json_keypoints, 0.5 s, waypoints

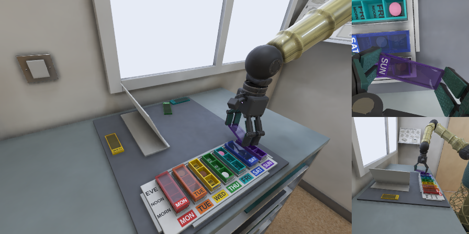R 556 -263 63, 1 0 -100, 78 -63 1, 101. Base. Camera 447 229 398, 52 -67 -53, -77 -64 4
{"arm": {"points": [554.8, -263.1, 183.1, 508.9, -225.1, 62.7, 603.2, -300.8, 63.6]}, "base": [0.0, 0.0, 0.000]}

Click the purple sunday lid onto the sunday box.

{"arm": {"points": [507.9, -252.0, 169.8, 454.2, -234.5, 49.9, 561.2, -269.7, 49.7]}, "base": [-0.1, 0.0, 0.000]}
